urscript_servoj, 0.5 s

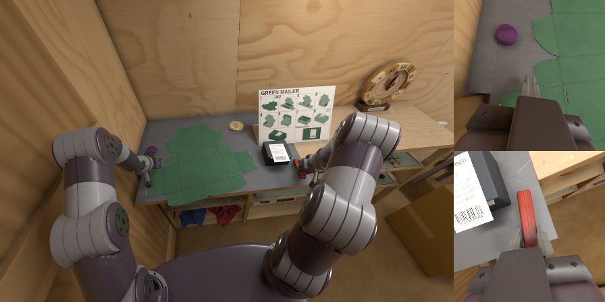R joints 43 17 37 97 51 14 -75, 410 -450 956, 37 -8 -92, -26 -97 -2, 31. L joints 8 41 14 100 -43 -17 28, 596 220 945, 62 -11 -78, -17 -99 0, 0. Torso joints 743. Base. Camera 21 -16 1617, 65 -13 -75, -19 -98 0
servoj([0.7420, 0.2997, 0.6455, 1.6871, 0.8834, 0.2524, -1.3132]) # right
rq_move(171) # right
servoj([0.1417, 0.7094, 0.2465, 1.7455, -0.7507, -0.2885, 0.4889]) # left
rq_move(255) # left
set_torso([0.743])
set_base([0.000, 0.000, 0.0000])

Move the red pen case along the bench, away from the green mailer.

servoj([0.8666, 0.0812, 1.2698, 1.2553, 1.3872, 0.4272, -2.0555]) # right
rq_move(183) # right
servoj([0.1417, 0.7110, 0.2460, 1.7439, -0.7509, -0.2877, 0.4894]) # left
